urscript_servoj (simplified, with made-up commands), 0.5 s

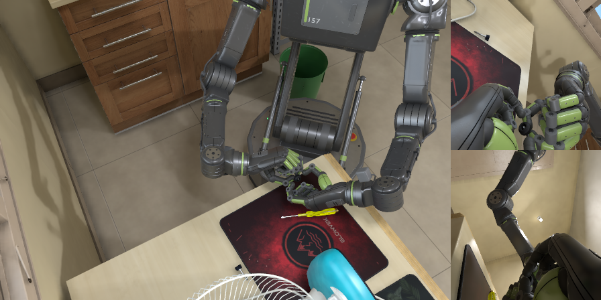R joints 48 12 -31 57 117 -86 -122, 527 15 78, 19 84 -50, -64 49 59, 0, tips 18 37 107, 19 53 108, 6 44 69, -10 41 61, -21 40 55. L joints 44 11 -20 66 86 -83 27, 527 7 81, -58 -78 -24, -80 49 33, 17, tips 17 -23 106, 18 -68 108, 6 -43 72, -10 -41 63, -22 -40 57. Torso joints 296. Camera 1059 27 996, -51 -20 -84, -30 95 -4
right: servoj([0.8364, 0.2141, -0.5326, 0.9966, 2.0436, -1.5033, -2.1369])
right: rq_move(255)
right: set_thumb([0.018, 0.037, 0.107])
right: set_index([0.019, 0.053, 0.108])
right: set_middle([0.006, 0.044, 0.069])
right: set_ring([-0.010, 0.041, 0.061])
right: set_little([-0.021, 0.040, 0.055])
left: servoj([0.7661, 0.2005, -0.3498, 1.1501, 1.5072, -1.4431, 0.4729])
left: rq_move(209)
left: set_thumb([0.017, -0.023, 0.106])
left: set_index([0.018, -0.068, 0.108])
left: set_middle([0.006, -0.043, 0.072])
left: set_ring([-0.010, -0.041, 0.063])
left: set_little([-0.022, -0.040, 0.057])
set_torso([0.296])

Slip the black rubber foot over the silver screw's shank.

right: servoj([0.8348, 0.2587, -0.5411, 1.0620, 1.9799, -1.4322, -2.0980])
right: set_thumb([0.018, 0.038, 0.106])
right: set_index([0.020, 0.051, 0.106])
right: set_ring([-0.010, 0.041, 0.062])
right: set_little([-0.021, 0.040, 0.056])
left: servoj([0.8011, 0.2141, -0.3387, 1.1288, 1.5208, -1.4696, 0.4776])
left: rq_move(212)
left: set_thumb([0.017, -0.025, 0.106])
left: set_index([0.018, -0.069, 0.108])
left: set_middle([0.006, -0.043, 0.074])
left: set_ring([-0.010, -0.041, 0.066])
left: set_little([-0.022, -0.039, 0.059])
